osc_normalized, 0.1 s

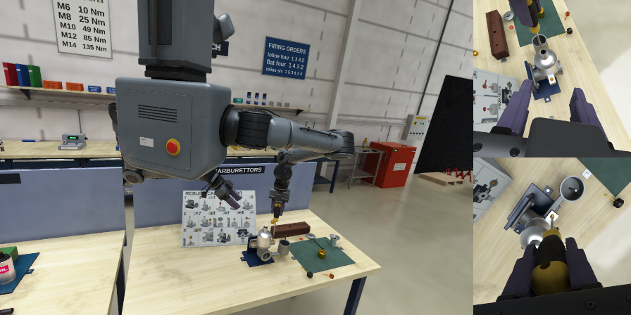R 426 -298 297, 0 0 -100, 2 -100 0, 34. L 288 -129 366, 35 -63 -69, -93 -28 -23, 50. Base. Camera -579 -428 841, 90 33 -27, 37 -93 9

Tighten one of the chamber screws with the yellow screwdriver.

[-0.001, 0.002, 0.002, -0.001, 0.000, 0.340, 1.00, 0.000, 0.000, 0.000, 0.000, 0.000, 0.000, -0.06, 0.000, 0.000, 0.000]
